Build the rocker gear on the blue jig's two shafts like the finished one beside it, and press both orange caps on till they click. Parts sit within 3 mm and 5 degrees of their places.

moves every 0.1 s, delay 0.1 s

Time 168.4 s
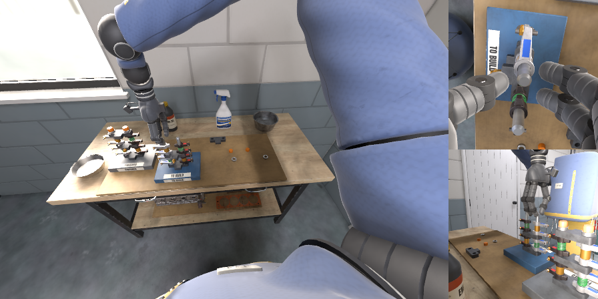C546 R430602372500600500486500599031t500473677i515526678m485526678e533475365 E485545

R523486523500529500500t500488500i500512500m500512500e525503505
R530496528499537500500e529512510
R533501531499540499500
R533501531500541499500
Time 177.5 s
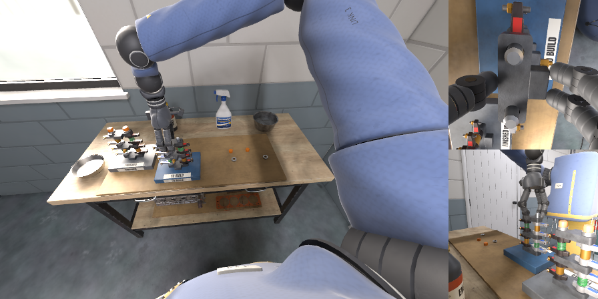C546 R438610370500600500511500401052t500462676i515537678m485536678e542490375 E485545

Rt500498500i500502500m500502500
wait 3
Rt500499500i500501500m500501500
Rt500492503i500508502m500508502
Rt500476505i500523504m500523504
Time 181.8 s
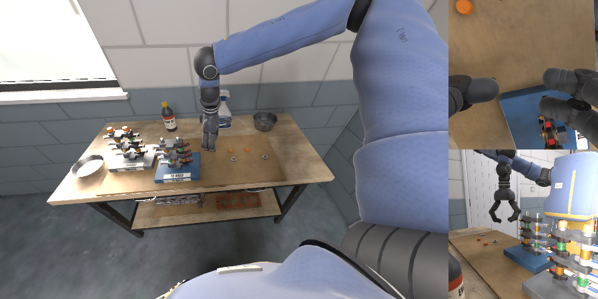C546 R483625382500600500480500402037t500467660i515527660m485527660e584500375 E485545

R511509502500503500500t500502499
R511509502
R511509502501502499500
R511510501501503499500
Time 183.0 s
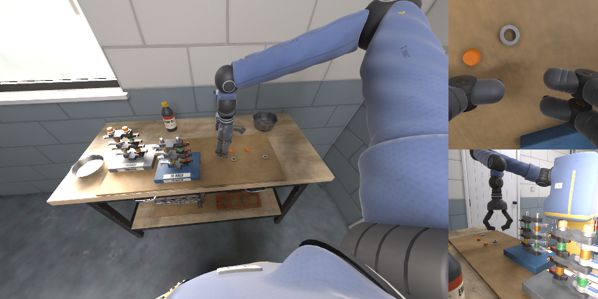C546 R499639386500600500469499405034t500471658i515527660m485527660e598510375 E485545

R511510502501502500500
R510510502501503500500
R510511501500503499500
R509512501500503499500e506507500
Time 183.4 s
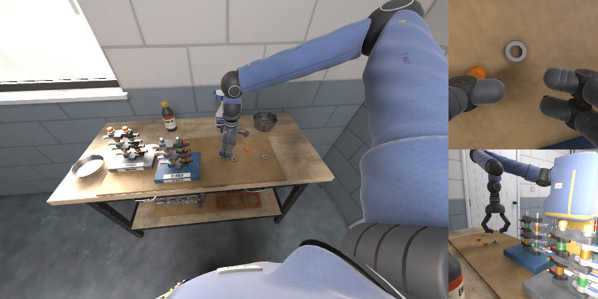C546 R504644387500600500465500406034t500471658i515527660m485527660e602514374 E485545

R508512501e507506499
R507512501501502500500
R507513500500503500500
R506512500500503500500
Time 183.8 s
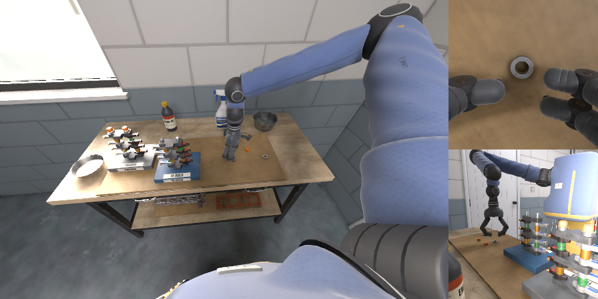C546 R508650388500600500462500408034t500471658i515527660m485527660e604516374 E485545

R505510501
R503506500500501500500
hold
R499498498
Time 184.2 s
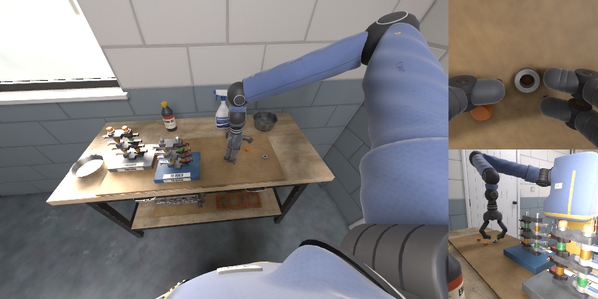C546 R510654388500600500459500409034t500471658i515527660m485527660e606520374 E485545

hold
hold
hold
R499505499
R499512498
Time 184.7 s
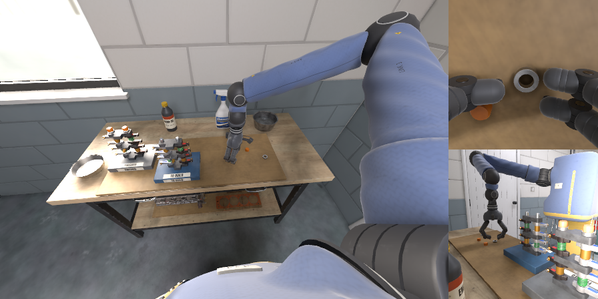C546 R510654388500600500459500409034t500471658i515527660m485527660e606520374 E485545

R499514498
R499512499
R500507499
hold
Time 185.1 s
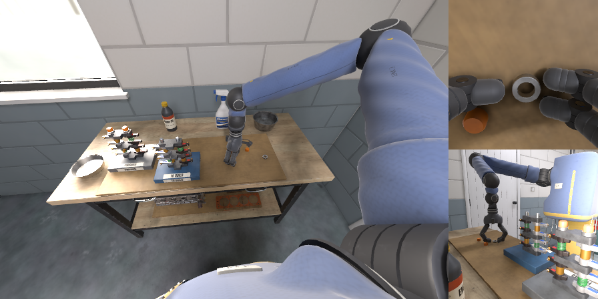C546 R510660388500600499459500409034t500471658i515527659m485527660e605524376 E485545

Rt500507501i500492501m500492501
Rt500501500i500499500m500499500
Rt500507497i500495498m500495498
Rt500511495i500492496m500492496
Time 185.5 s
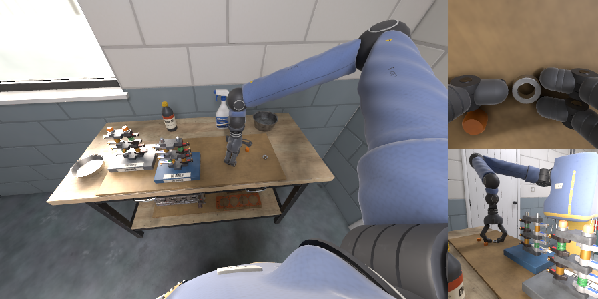C546 R510660388500600500459500409026t500475658i515524660m485523660e605524376 E485545

Rt500512495i500490496m500490496
Ri500492498m500492498
Rt500508497i500492498m500492498
Rm500491498
Rt500509496i500491497m500490497
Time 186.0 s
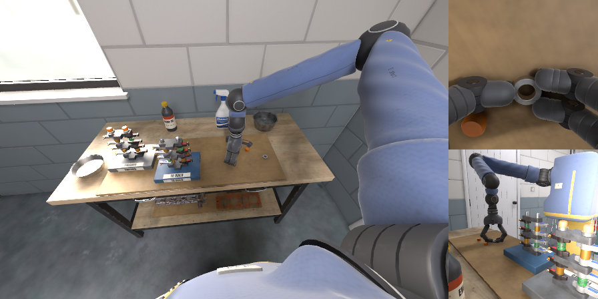C546 R510660388500600500460500409016t500481656i515520658m485520658e605524376 E485545

R499496499t500510496e499497500
R499489499i500491497m500490496
R497476498
R494463497501499500500
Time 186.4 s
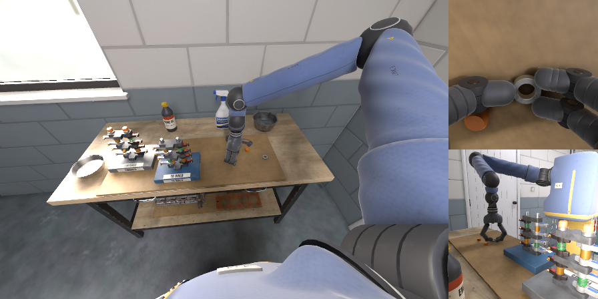C546 R510658388500600500459500409016t500481657i515519659m485520659e605523375 E485545

R483455495501497500500e493475496
R470455493500494500500e479472500
R460457492499492499500e469474504
R458459491499492499500e467475504
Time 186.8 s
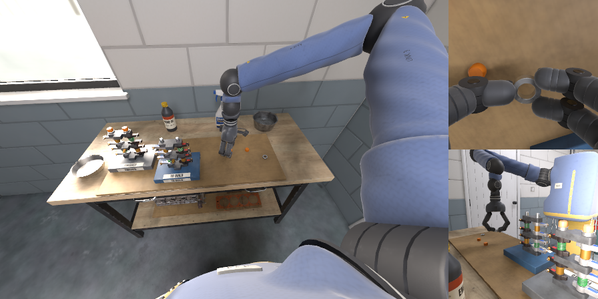C546 R500639386500600501465500406016t500481657i515519659m485520659e601512374 E485545

R458460490500492500500e467475502
R459459490500492500500e468475500
R459459490500492500500e467476499
R458459491500492500500e467477498
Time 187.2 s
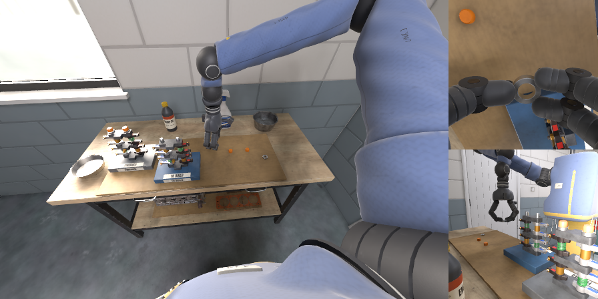C546 R483622382500600500477500403016t500481657i515519659m485520659e586500375 E485545

R457461490500492500500e466479498
R455462490500491500500e464479497
R453468489500491500500e460481497
R449475489500491500500e456485497
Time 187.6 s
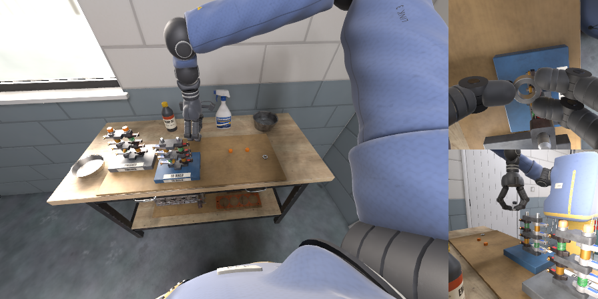C546 R464605379500600501490501401016t500481657i515519659m485520659e570489373 E485545

R446484488500491500500e451491498
R444492488500492500500e449496499
R446497488500493501500e451500499
R452500489500493501500
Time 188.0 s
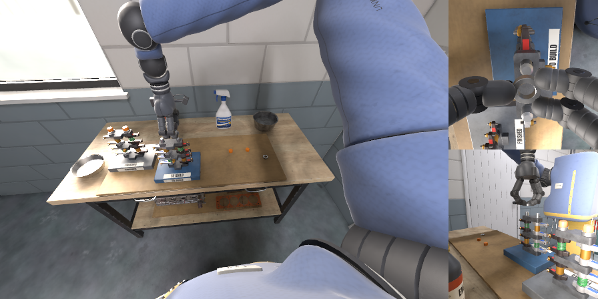C546 R441600374501600500503500400016t500481657i515519659m485520659e548483372 E485545

R462500491500494501500
R474500493500496501500
R486500495
R494499498
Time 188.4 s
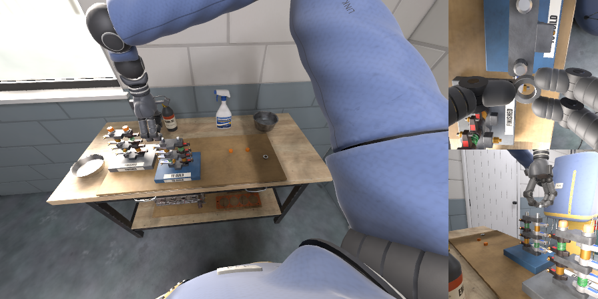C546 R427600371501600500510500401016t500481657i515519659m485520659e533484371 E485545

hold
hold
hold
R505503501
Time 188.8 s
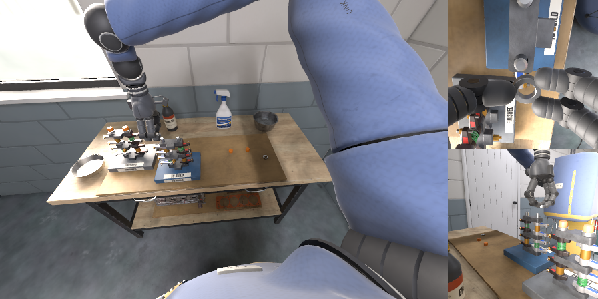C546 R426600371500600500510500401016t500481657i515519659m485520659e532484371 E485545

R510508504
R509511504
R505511502
R501511500
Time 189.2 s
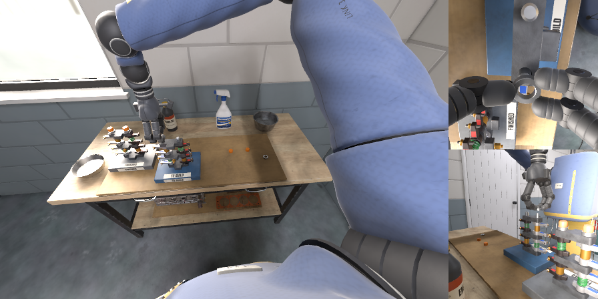C546 R429604373500600500510500401016t500481657i515519659m485520659e534486372 E485545

R499511499e495505502
R499511498e496505502
R499510498t500507497i500493496m500492496e498508504
R500506499t500502499i500497499m500497499
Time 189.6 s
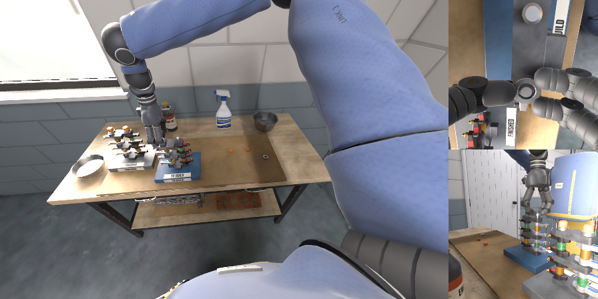C546 R429610373500600500510500401016t500481657i515519659m485519659e534488373 E485545

Rt500499500i500501500m500501500
Rt500498500i500503500m500502500
Rt500496500i500504500m500504500
Rt500495500i500505500m500505500
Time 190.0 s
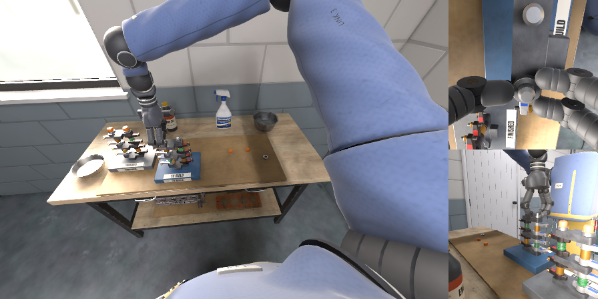C546 R429611373500600500510500401019t500480657i515521659m485521660e534490374 E485545

Rt500495501
Rt500496501
hold
Rt500499501i500501501
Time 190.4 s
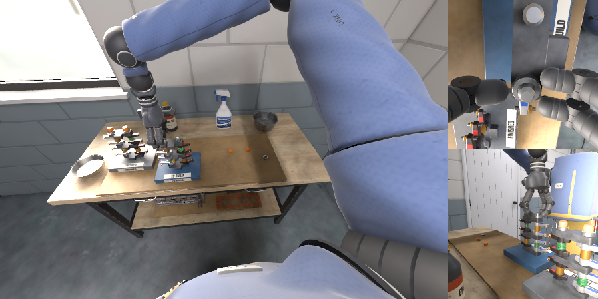C546 R429611373500600500510500401028t500474658i515525659m485525660e534490374 E485545

Rt500499501
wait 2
R499490498
R501481497
R511473498
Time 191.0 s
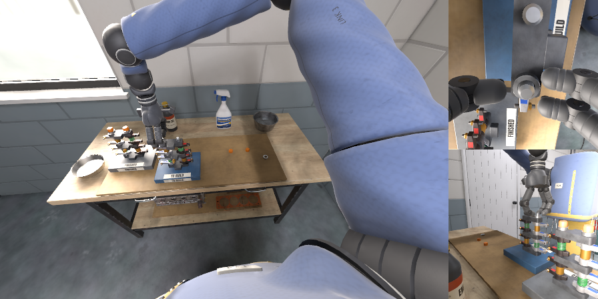C546 R429608373500600500510500401030t500473659i515526660m485525660e534489373 E485545

R524472500t500498500i500502500m500502501
R542482504e541490497
R555496508m500502500e551497500
R559506509e555505502
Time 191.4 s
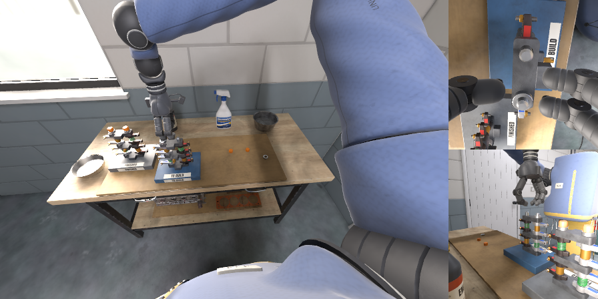C546 R443600374500600500510500401033t500471659i515527660m485527660e546483372 E485545

R558510509e554508501
R556516508e551513501
R554521507e549516500
R554525507e548518499
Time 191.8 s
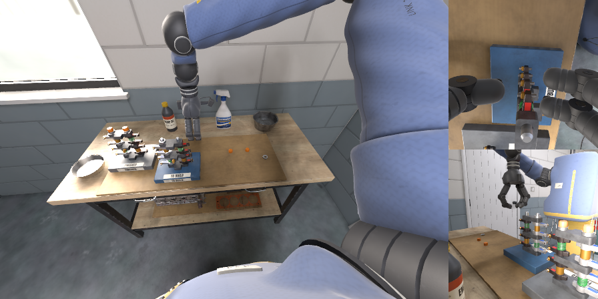C546 R468606378499600500510500401034t500471659i515527660m485528660e570486371 E485545

R554524507e548519497
R553524508e548520496
R554526507e548521494
R553525507e547521491
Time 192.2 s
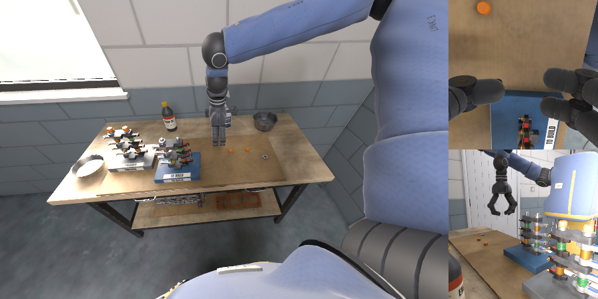C546 R492617382499600500510500401034t500471659i515528660m485528660e592494370 E485545

R553525507501500499500e547522489
R554525508e547522487
R554525507e546523485
R553525507e545524483
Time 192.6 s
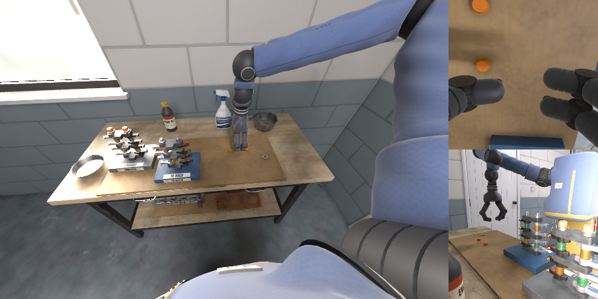C546 R516629386500600500510500401034t500471659i515528660m485528660e612503365 E485545

R553525508e544524481
R554524508e542523479
R552525507e540523478
R544529506e534527482
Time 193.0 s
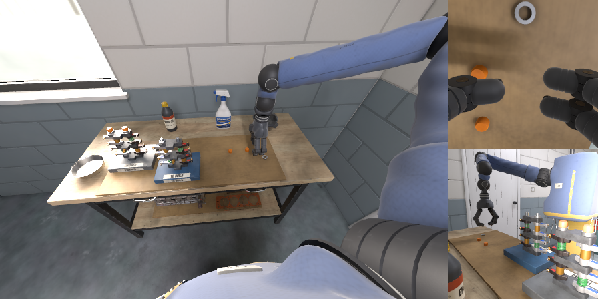C546 R540640390500600500510500401034t500471659i515528660m485528660e632513356 E485545

R535531505e529537487
R523525503e519530492
R512518501
R504508499
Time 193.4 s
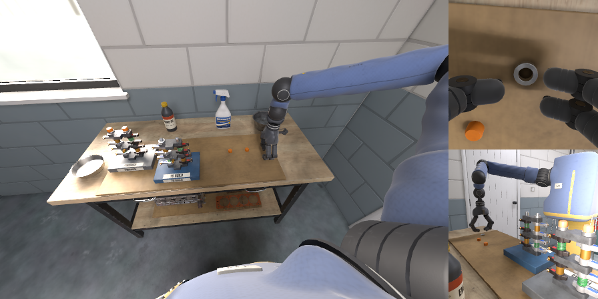C546 R553653392500600500510500401034t500471659i515528660m485528660e643525350 E485545

hold
hold
hold
R499506499
